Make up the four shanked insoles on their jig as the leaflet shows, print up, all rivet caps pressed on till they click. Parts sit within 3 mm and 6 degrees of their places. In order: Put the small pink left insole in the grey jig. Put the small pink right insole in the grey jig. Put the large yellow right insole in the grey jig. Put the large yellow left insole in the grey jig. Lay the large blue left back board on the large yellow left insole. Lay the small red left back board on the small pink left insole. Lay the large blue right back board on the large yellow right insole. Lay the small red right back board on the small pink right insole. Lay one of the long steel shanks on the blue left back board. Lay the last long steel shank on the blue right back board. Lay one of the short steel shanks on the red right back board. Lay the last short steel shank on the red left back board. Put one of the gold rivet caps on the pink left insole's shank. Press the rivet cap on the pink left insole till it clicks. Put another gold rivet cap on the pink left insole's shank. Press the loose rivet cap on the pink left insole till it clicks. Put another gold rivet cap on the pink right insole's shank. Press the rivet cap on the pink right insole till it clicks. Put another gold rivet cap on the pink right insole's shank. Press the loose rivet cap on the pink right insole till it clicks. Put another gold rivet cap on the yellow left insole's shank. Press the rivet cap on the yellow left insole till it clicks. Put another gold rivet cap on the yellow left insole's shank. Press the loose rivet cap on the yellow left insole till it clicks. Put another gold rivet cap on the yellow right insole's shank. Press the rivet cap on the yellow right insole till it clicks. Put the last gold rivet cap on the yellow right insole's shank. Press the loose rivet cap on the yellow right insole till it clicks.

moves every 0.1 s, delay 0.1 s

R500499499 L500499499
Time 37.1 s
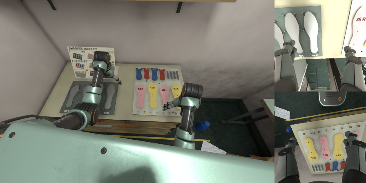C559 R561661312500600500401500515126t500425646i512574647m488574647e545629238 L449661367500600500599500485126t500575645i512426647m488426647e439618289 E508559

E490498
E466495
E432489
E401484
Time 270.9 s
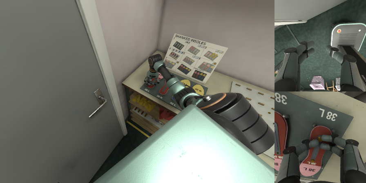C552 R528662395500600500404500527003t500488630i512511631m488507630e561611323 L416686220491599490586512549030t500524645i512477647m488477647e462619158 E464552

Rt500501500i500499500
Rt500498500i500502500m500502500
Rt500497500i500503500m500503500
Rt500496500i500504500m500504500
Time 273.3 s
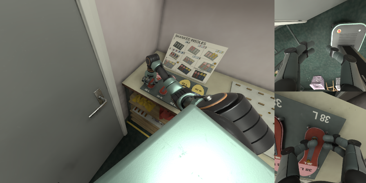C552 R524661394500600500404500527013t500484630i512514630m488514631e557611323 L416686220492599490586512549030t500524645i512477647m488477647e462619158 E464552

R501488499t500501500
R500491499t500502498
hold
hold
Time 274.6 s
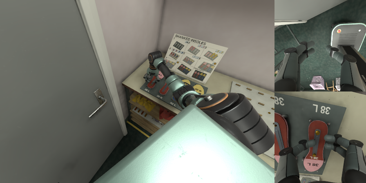C552 R529658399500600500410500544019t500481629i512517630m488517631e559608326 L416686220491599490586512549030t500524645i512477647m488477647e462619158 E464552

R512504508500511500500
R508507505500508500500
R504508502501504500500
R501507500
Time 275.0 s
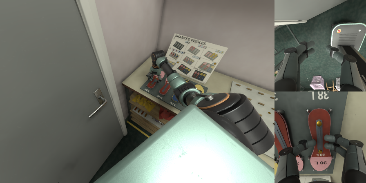C552 R533661402500600500418500557019t500481629i512517630m488517631e559606327 L416686220491599490586512549030t500524645i512477647m488477647e462619158 E464552

R500505499
R500502499500500500500
R500500499
hold
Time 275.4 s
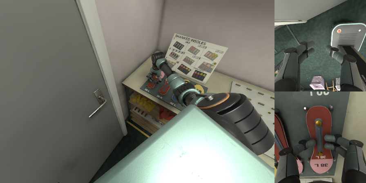C552 R534663403500600500418500558019t500481629i512517630m488517631e559607327 L416686220491599490586512549030t500524645i512477647m488477647e462619158 E464552

Rt500505500i500496500m500496500
Rt500506500i500495500m500495500
Ri500495500m500495500
Rt500504500i500495500m500495500
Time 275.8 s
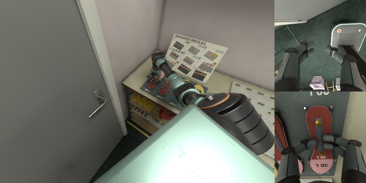C552 R533663403500600500418500557010t500486630i512514631m488514631e559607327 L416686220491599490586512549030t500524645i512477647m488477647e462619158 E464552

R500499499t500498500i500499500m500499500
Rt500501498i500498498m500498498
Rt500502498m500498498
R500499499500501500500
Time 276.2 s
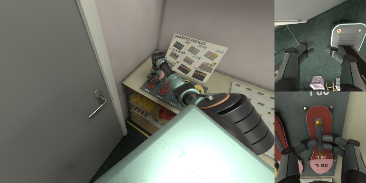C552 R533663403500600500418500557010t500485629i512513630m488513630e559607327 L416686220491599490586512549030t500524645i512477647m488477647e462619158 E464552

R501499498t500503498i500497499m500497499
R501499498500501500500
hold
Rt500503499
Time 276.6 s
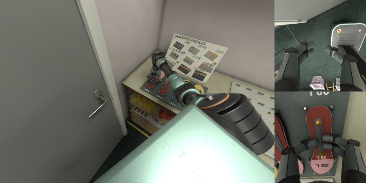C552 R534663403500600500419500559010t500485629i512513630m488513631e559607327 L416686220491599490586512549030t500524645i512477647m488477647e462619158 E464552

hold
hold
R499499499
R499499499500499500500
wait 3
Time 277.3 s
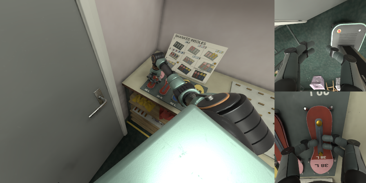C552 R533663403500600500418500558010t500485630i512513630m488513631e559607327 L416686220491599490586512549030t500524645i512477647m488477647e462619158 E464552

hold
Rt500502499i500499499m500499499
Rt500501500i500499500m500499500
Rt500498500i500502500m500502500
Rt500497500i500503500m500503500
Rt500496500i500505500m500505500
hold
Ri500502500
hold
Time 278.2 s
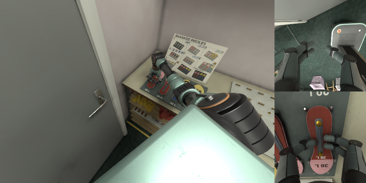C552 R533663402500600500418500558019t500481629i512517630m488517631e559607327 L416686220491599490586512549030t500524645i512477647m488477647e462619158 E464552

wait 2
R500498499
R500496499
R500493499
R500488499
R500487499
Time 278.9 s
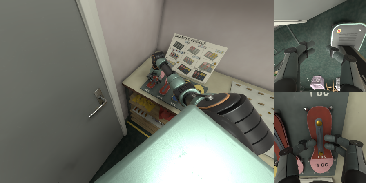C552 R533661402500600500418500558019t500481630i512517630m488517631e560606327 L416686220491599490586512549030t500524645i512477647m488477647e462619158 E464552

R500489499
R500492499
hold
hold
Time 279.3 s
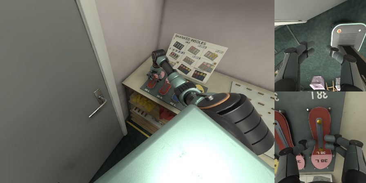C552 R533658403500600500418500558019t500481630i512517630m488517631e560606328 L416686220491599490586512549030t500524645i512477647m488477647e462619158 E464552

hold
B498497497
B493489489
B485476478
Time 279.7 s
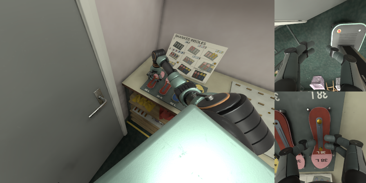C552 R534657403500600500418500558019t500481630i512517630m488517631e563605328 L417686220492599490586512549030t500524645i512477647m488477647e464619158 E464552

B477464467
B471455457
B467451452
R501499499 B466449450
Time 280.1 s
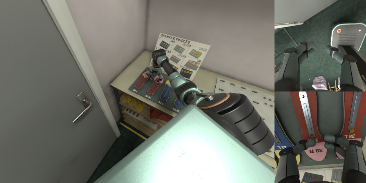C552 R534658402500600500418500558019t500481630i512517630m488517631e566605327 L417685220491599490586512549030t500524645i512477647m488477647e465619158 E464552

B466451452
B471457457
B476464464
B484475475
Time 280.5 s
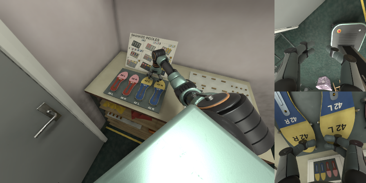C552 R533658402500600500418500558019t500481630i512517630m488517631e562606327 L416685220491599490586512549030t500524645i512477647m488477647e462619159 E464552

B492488488
hold
hold
hold
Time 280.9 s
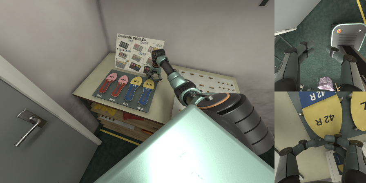C552 R532657402500600500418500558019t500481630i512517630m488517631e559606328 L416686220491599490586512549030t500524645i512477647m488477647e461619158 E464552

hold
hold
hold
hold
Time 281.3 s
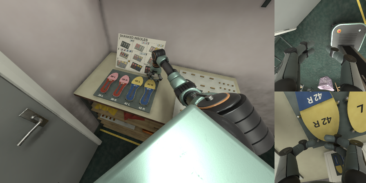C552 R533658402500600500418500558019t500481630i512517630m488517631e560606328 L416685220491599490586512549030t500524645i512477647m488477647e462619158 E464552

hold
hold
hold
R508499497500499500500t500502500m500499500
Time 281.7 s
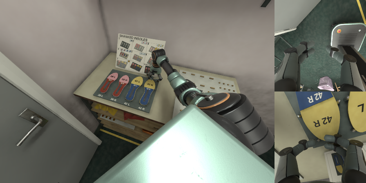C552 R533657403500600500418500558019t500481630i512517630m488517631e560606328 L417686220492599490586512549030t500524645i512477647m488477647e462619158 E464552

R517499494500497500500t500504499i500498499m500498499
R531498491500494500500t500502500i500499500m500499500
R541498489500492500500t500503499i500498499m500498499
R549499488500491500500t500502499i500498499m500498499
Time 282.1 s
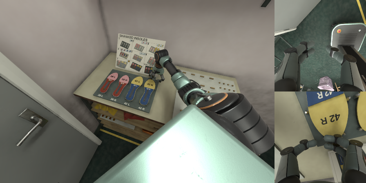C552 R542657400500600500415500553015t500484629i512516630m488516630e572604325 L417686220492599490586512549030t500524645i512477647m488477647e462619158 E464552

R551499488500490500500t500499500i500499500m500499500
R552498489500490500500t500498501i500500501m500500501
R552498491500490501500
R553498492500490501500
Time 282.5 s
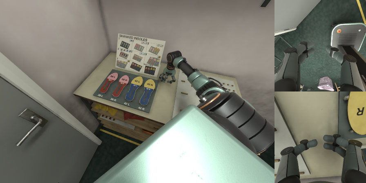C552 R563657396500600500408500540014t500484629i512515630m488515630e591593320 L416686220491599490586512549030t500524645i512477647m488477647e462619158 E464552

R554498494500490500500
R552498495500490500500
R553498496500490500500
R552498498500490500500
